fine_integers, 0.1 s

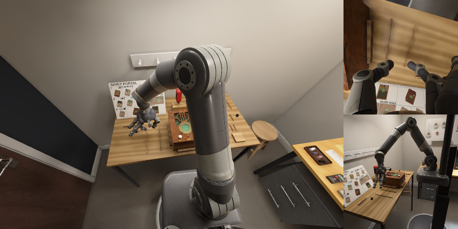R 482 260 139, -2 2 -100, -22 98 2, 36, tips 0 -31 176, 30 124 157, 0 28 178, -30 123 158. Base. Head -5 50. Camera 16 150 823, 63 -6 -77, -9 -100 0
48163,25965,13913,3464,-31086,-262,3557,0,-3071,17578,3034,12427,15678,0,2816,17822,-3034,12340,15823,0,0,0,-926,8811

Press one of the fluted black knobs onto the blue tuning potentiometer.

50556,30799,11657,4094,-31118,-436,3589,0,-3036,17567,3034,12362,15754,0,2829,17816,-3034,12577,15624,-14,1,3,-943,8807
